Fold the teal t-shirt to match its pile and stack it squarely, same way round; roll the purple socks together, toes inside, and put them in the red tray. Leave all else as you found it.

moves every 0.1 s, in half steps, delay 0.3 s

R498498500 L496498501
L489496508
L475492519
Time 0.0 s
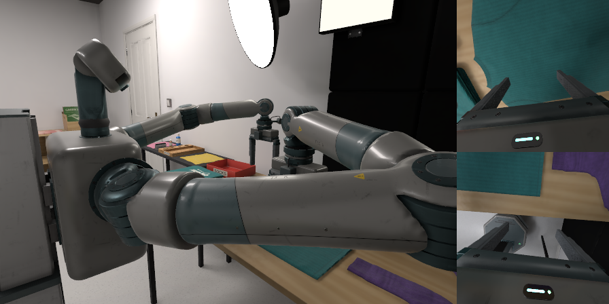C513 R541583391500600500560500420128e556529309 L538582521500600500560500420128e454525529

L455488538502500498500
L436482554503500495500
L422478567
L415474573503500495500e414492550
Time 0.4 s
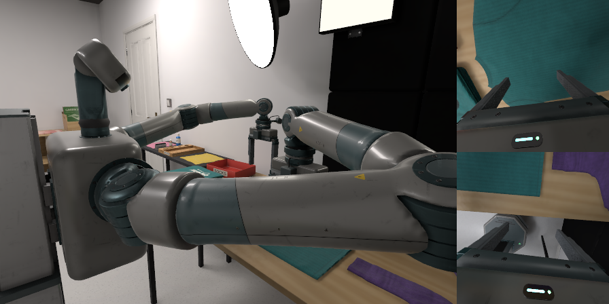C513 R541583391500600500560500420128e556529309 L537581523500600500560500420128e453525530

L413474575e412494547
L411474573503500495500e411494545
L411476575e412494539
L411476575503500495500
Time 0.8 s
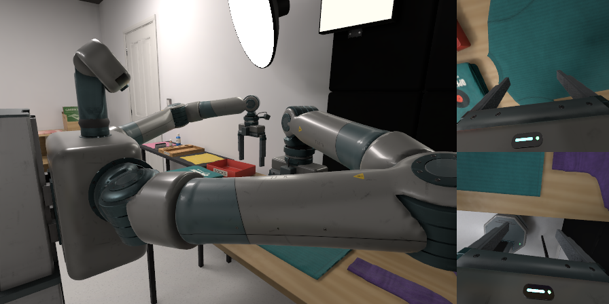C513 R541583391500600500560500420128e556529309 L525578533502600502560500420128e441524538

L411476575
L411476573504500497500
L413476575504500497500
L413476575504500497500
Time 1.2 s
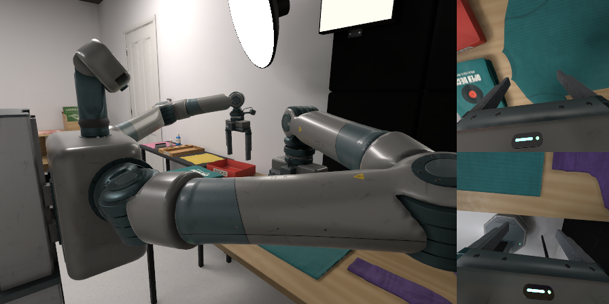C513 R541583391500600500560500420128e556529309 L511574546505600504560500420128e425523545

L413474575503500495500
L411474575e421500514
L411476573503500495500e423500512
L413476573e424500507
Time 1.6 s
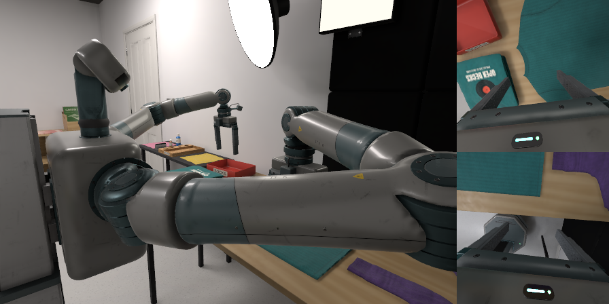C513 R541583391500600500560500420128e556529309 L497570558507600505560500420128e411524550

L413476573504500497500
R498498498 L413474573504500497500
L413476573504500497500
L413476575503500495500
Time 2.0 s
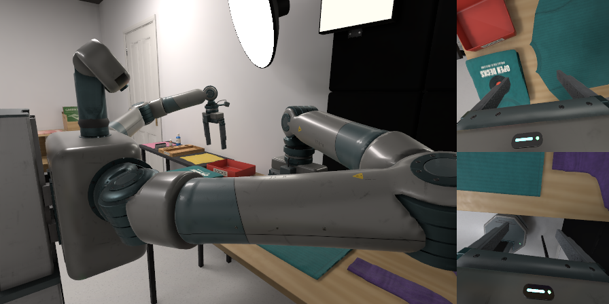C513 R540583391500600500560500420128e556529309 L483567570510599507560499420128e397524552

L413476575503500495500
L413474573503500495500
L422476565504498497500e456498497
L436480554504498497500
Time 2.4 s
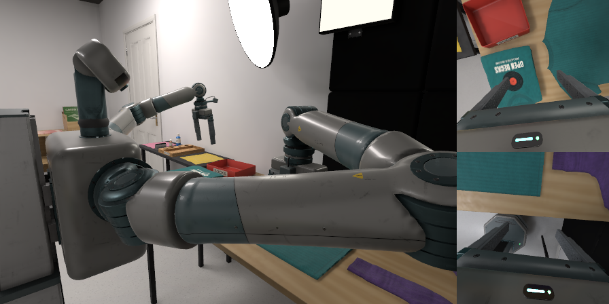C513 R540583391500600500560500420128e556529309 L469563583512599508560499420128e386525552

L455486538
hold
hold
hold
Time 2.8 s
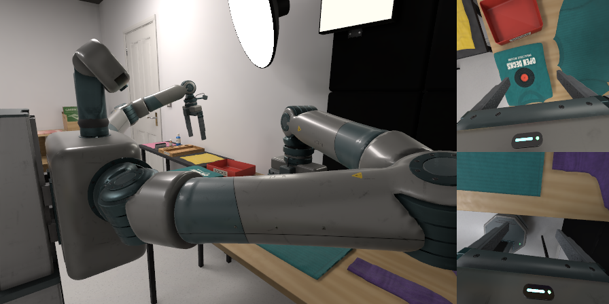C513 R540583391500600500560500420128e556529309 L457560593514599509560499420128e377526552

L498498498
hold
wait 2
L497496496
L497496495
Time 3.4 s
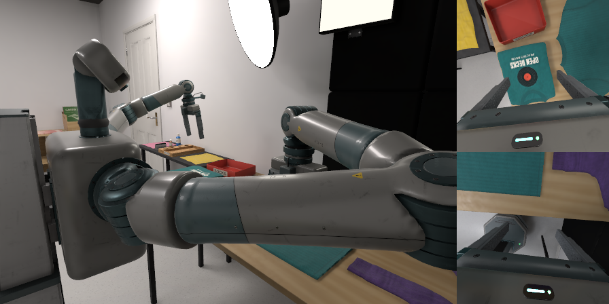C513 R540583391500600500560500420128e556529309 L455559595514599510560499420128e375526552

hold
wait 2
R500500500500502500460 L499498496502502500460
R502502502500506500460 L501506484500508502460
R507508505500514500460 L503514465500516502460
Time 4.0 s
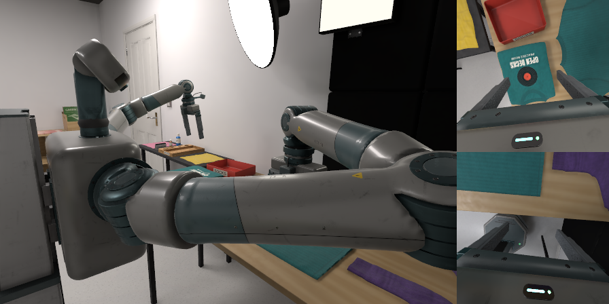C513 R540583391500600500560500420128e556529309 L454559595514598510560499420128e375526552

R512512510500526500460 L504526440501526504460
R517518515500536500467 L506536419501534504467
R520520516500540500500 L507542407501540504500
R520522518500542500500 L506546401501544504500
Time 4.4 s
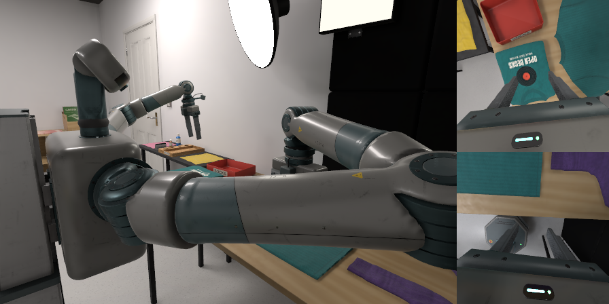C513 R541584392500600500556500417062e556529309 L455560592514599510556500417069e374526552

R522522518502544498500 L508546398499544506500
R522522518502544498500 L505546397499544506500e490512500
R522524518502544500500e507502515 L506548399499544506500e494512499
R522524518500544500500 L506548399499544506500e496508501
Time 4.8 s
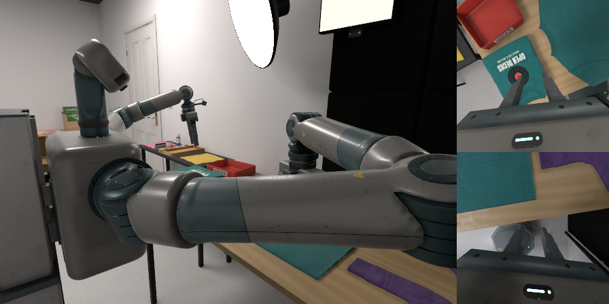C513 R544587395499600500536500407044e558530311 L456568577513599508536503407051e370530552

R520522518500544500500 L508548398499544506500
R520522518500544500500 L508546398499544506500
R522522518500544498500 L508546398499544506500
R522522518500544498500 L506546399499544506500
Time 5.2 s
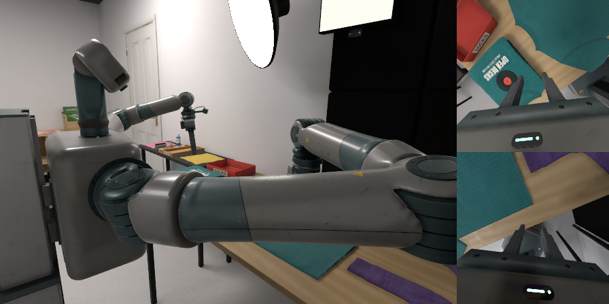C513 R548591398500600500512500401044e559531314 L457576561511599505512504401051e368532552

R522522518502544500500 L506548399499544504500
R520522518502544500500 L506548401499544504500
R522522518502544500500 L504548401499544506500
R522522518500544500500 L506546401499546506500
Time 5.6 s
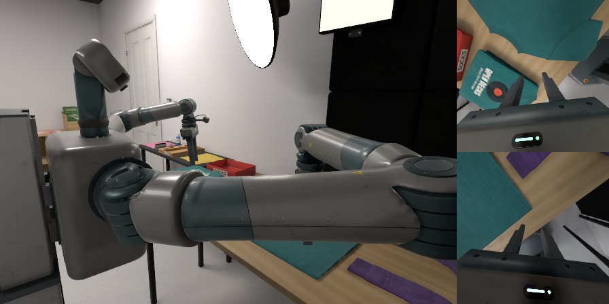C513 R552595401500600499487499401044e560532317 L459584545508600503487504401051e370534553

R522522520500544500500e507500523 L506546399499546506500e548502506
R522522520500544498500 L506546401499544506500
R521522520502544498500 L504546399499544504500
R520522518502544498500 L504546401499544504500
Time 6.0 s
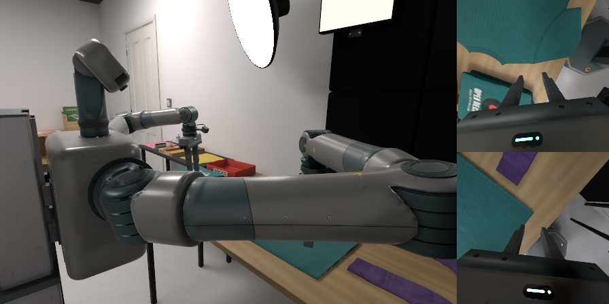C513 R555599405499600500462500407044e561534319 L460592529506600502462504407051e375536554

R520522518500544500500 L504548401499544506500
R520522518500542500500 L507546403499542506500
R518518517500536500500 L505540417499536504500
R513514512500528500500 L503530434498530502500
